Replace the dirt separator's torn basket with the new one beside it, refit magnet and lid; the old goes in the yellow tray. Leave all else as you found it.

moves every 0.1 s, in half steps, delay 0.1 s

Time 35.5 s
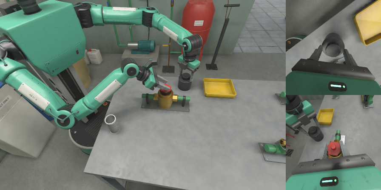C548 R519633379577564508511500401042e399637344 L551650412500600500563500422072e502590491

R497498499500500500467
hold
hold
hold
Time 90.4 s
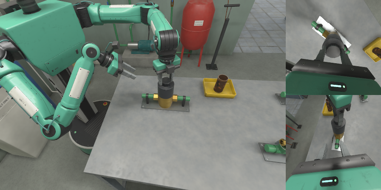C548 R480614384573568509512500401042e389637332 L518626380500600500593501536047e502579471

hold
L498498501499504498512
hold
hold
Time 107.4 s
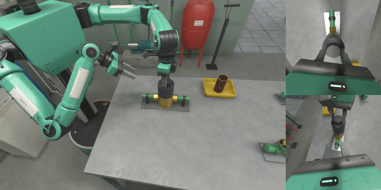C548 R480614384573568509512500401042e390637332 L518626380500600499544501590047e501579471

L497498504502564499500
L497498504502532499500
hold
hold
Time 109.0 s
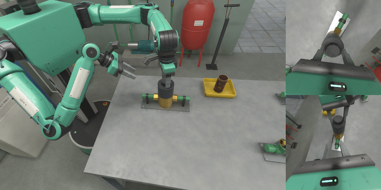C548 R480614384573568509512500401042e390637332 L518626380500600500475500597059e501579471

L498498501500396500500
L496498500499434498500
hold
hold
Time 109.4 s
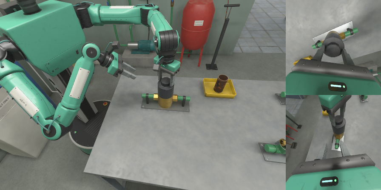C548 R480614384573568509512500401042e390637332 L518626380500600500424500565059e501580471

L498496501500500500477
hold
hold
hold
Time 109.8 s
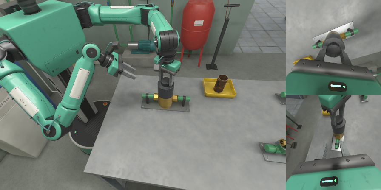C548 R480615384573568509512500401042e390637332 L518626380500600499424500565047e501580471

L495496503500508500500
L495496503502544499500
L495496503503582501500
L494496501501602502500
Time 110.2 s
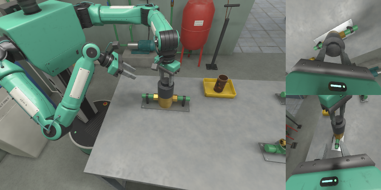C548 R480614384573568509512500401042e390637332 L518626380500600500438500578047e501580471

L491498500500610500500
L492498502502614499500
L492498502503612501500
L493498504501598502500
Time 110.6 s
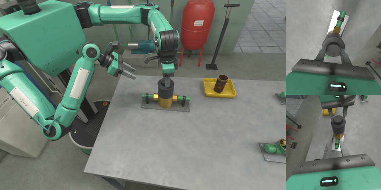C548 R480614384573568509512500401042e390637332 L518626379501600500508500600048e501579471

L493498504501584502500
L496498505503578501500
L496498505502572499500
L497498504502548499500
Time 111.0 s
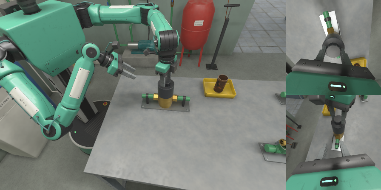C548 R480614384573568509512500401042e390637332 L518626380500600499562501579048e501579471

hold
hold
hold
L498498501502502499540
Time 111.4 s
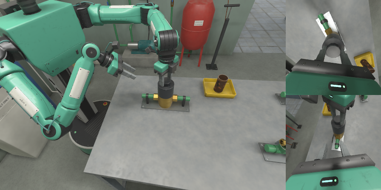C548 R480614384573568509512500401042e390637332 L518626380500600499572500569046e501579471

L498498501502502499540
L498498501500502500540
L498498501500500500520
hold
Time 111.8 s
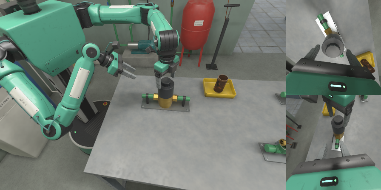C548 R480614384573568509512500401042e390637332 L518626380500600500573500569099e501579471

hold
L496502500500498500500
L496510500500496500500
L497522499500490500500
L498532501500484500500
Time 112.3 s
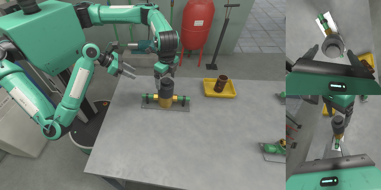C548 R480614384573568509512500401042e390637332 L518627380500600500571500570100e501580471

L497534499500484500500
L497526499499488498500
L497514499499492498500
L496504502500496500500
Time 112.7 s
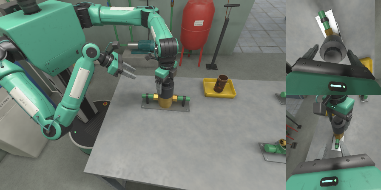C548 R480614384573568509512500401042e390637332 L518634380500600500564500577100e501583471

hold
hold
L497498499500500500470
hold
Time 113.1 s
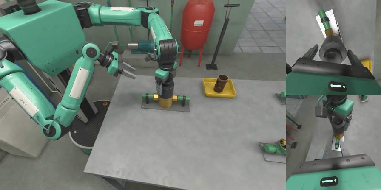C548 R480614384573568509512500401042e390637332 L518635380500600500562500578100e501584471

hold
hold
L498496501500512500500
L498496501500532500500
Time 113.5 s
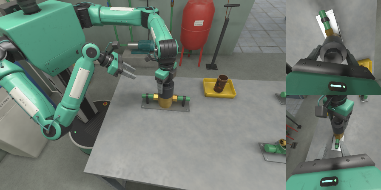C548 R480614384573568509512500401042e390637332 L518635380500600500562500578081e501584471

L499496503502550499500
L497496504502560499500
L498496501501550497500
hold
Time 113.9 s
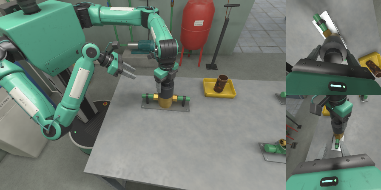C548 R480614384573568509512500401042e390637332 L517635380499600500581501559081e501583471

L498498501
L498498501500512500500
hold
hold
L498498501500512500523
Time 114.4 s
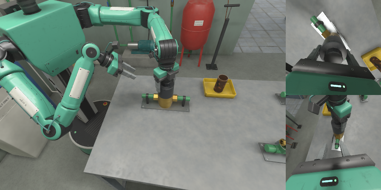C548 R480614384573568509512500401042e390637332 L518635380500600500584500554081e501583471

hold
hold
hold
L496492502499502498500
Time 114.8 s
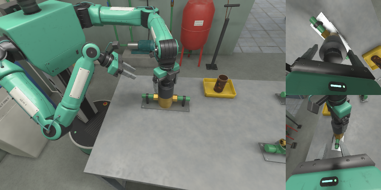C548 R480614384573568509512500401042e390637332 L518635380500600500587500550104e501583471

L497486499498498496500
L499474498494496492500
L501458497489492488500
L501442497483488484500e504472525
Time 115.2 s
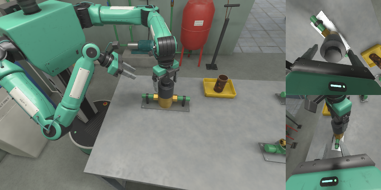C548 R480614384573568509512500401042e390637332 L518631380504600496586498552104e502582472

L500430496479484482500
L499426498476484481500
L498428501474484482500
L491440514474484485500
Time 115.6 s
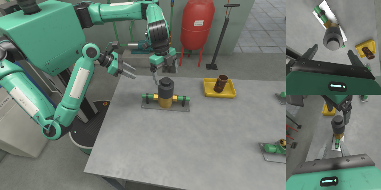C548 R480614384573568509512500401042e390638332 L519617379519597482579496562104e502576479

L481452528472486486500
L473464542472486486500
L468472551471486488500
L465478553469486489500
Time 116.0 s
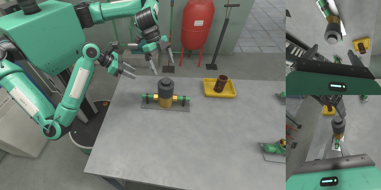C548 R480614385573568509512500401042e390638332 L515607386532588466571502570104e502574493

L465478553469488489500
L466478550473490492500
L469480544474490494500
L476484531479494495500
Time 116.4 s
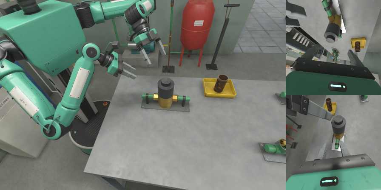C548 R480614385573568509512500401042e390638332 L508603397542576451565513575104e500577512

L484490520487496498500
L490494510493498499500
hold
hold
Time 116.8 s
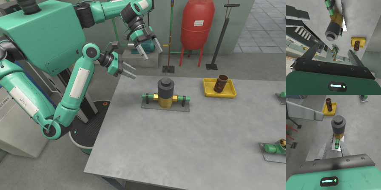C548 R480614384573568509512500401042e390638332 L505601401545571445563519576104e497579520

hold
hold
hold
hold
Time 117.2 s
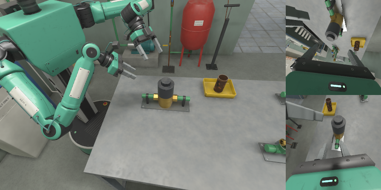C548 R480614385573568509512500401042e390638332 L505601401545571445563519576104e497579520

hold
hold
hold
hold
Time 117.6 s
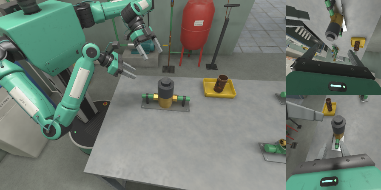C548 R480614385573568509512500401042e390638332 L505601401545571445563519576104e497579520

done
